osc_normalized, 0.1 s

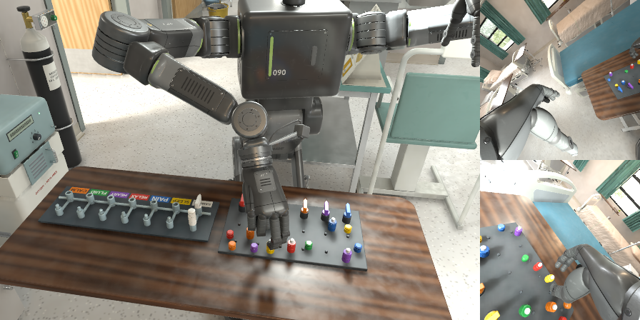R 530 -129 933, 0 0 -100, 98 18 0, 32, tips 15 23 124, 24 70 125, 6 70 125, -10 40 66, -22 39 60. L 354 269 1226, 0 0 -100, -100 0 0, 96, tips 15 12 123, 21 -106 124, 4 -106 125, -13 -107 122, -28 -104 102. Base. Camera 1052 -239 1476, -82 8 -57, 9 100 0

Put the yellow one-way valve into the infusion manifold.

[0.002, -0.001, -0.019, 0.000, 0.000, 0.000, 0.35, 0.000, 0.000, 0.000, 0.000, -0.007, 0.000, 0.000, -0.010, 0.000, 0.000, 0.000, 0.000, 0.000, 0.000, 0.000, 0.000, 0.000, 0.000, 0.000, 0.000, 0.000, -1.00, 0.000, 0.000, 0.000, 0.000, 0.000, 0.000, 0.000, 0.000, 0.000, 0.000, 0.000, 0.000, 0.000, 0.000, 0.000, 0.000, 0.000, 0.000]
